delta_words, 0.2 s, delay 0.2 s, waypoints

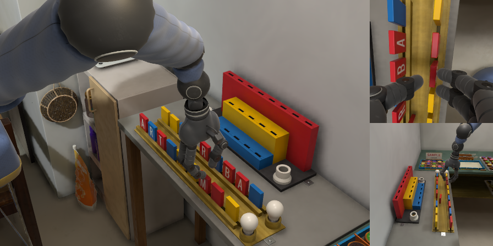R 52 744 934, 12 99 8, -84 15 -53, 21, tips 0 -25 175, 15 19 177, -15 19 177. Camera 841, 0 54 84, 100 0 0

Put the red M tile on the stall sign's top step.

R up 1 tipaway 0 open 2t500501501i500504501m500504501
